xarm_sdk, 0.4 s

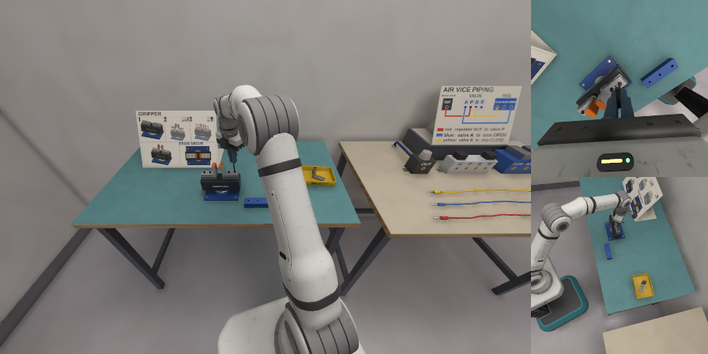R 674 69 188, 0 0 -100, -78 -63 0, 4. Base. Head -17 41. Camera 4 126 669, 72 -21 -66, -29 -96 0
arm.set_servo_cartesian([673.6, 68.7, 187.8, 179.9, 0.1, -51.3])
arm.set_gripper_position(33)
base.move(0.0, 0.0, 0.0)
head.move(-16.6, 41.4)

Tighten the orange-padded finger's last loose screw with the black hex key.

arm.set_servo_cartesian([673.0, 69.1, 181.6, 179.9, 0.1, -35.5])
arm.set_gripper_position(2)
base.move(0.1, 0.0, 0.0)
head.move(-16.6, 41.3)
